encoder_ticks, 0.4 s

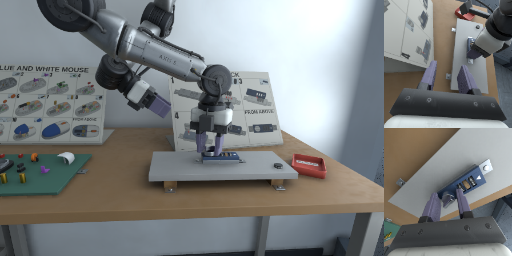R joints -10 -9 -42 70 -14 -69 122, 198 64 74, 0 0 -100, 97 25 0, 35. L joints -33 3 -58 80 -80 -90 -56, 39 63 156, 61 55 -57, 67 -74 0, 46. Torso joints 697. Base. Camera 480 -409 275, -56 78 -26, 81 59 3
1935,1942,1573,2845,1885,1259,3433,35,1671,2086,1389,2962,1143,1030,1412,46,697,0,0,2048

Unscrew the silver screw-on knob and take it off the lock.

1932,1940,1579,2844,1881,1261,3935,35,1671,2086,1389,2962,1143,1030,1412,46,697,0,0,2048
